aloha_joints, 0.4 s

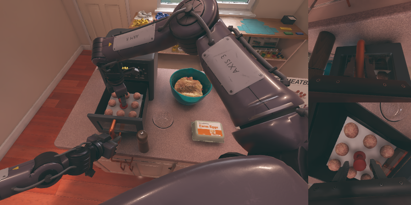R joints 106 4 -128 69 -60 27 61, 574 -52 164, 0 0 -100, -100 -9 0, 55. L joints 74 52 -119 123 -4 -33 79, 422 32 101, 49 -52 -70, 73 68 0, 22. Torso joints 903. Base. Head -23 53. Camera 126 -29 691, 55 -24 -80, -40 -92 0
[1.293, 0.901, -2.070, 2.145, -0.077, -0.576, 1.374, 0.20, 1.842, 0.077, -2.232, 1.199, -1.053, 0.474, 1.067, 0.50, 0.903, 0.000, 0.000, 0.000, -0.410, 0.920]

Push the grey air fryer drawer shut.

[1.294, 0.906, -2.071, 2.153, -0.074, -0.580, 1.369, 0.00, 1.917, 0.093, -2.200, 1.226, -1.115, 0.520, 1.053, 0.50, 0.903, 0.000, 0.000, 0.000, -0.409, 0.920]
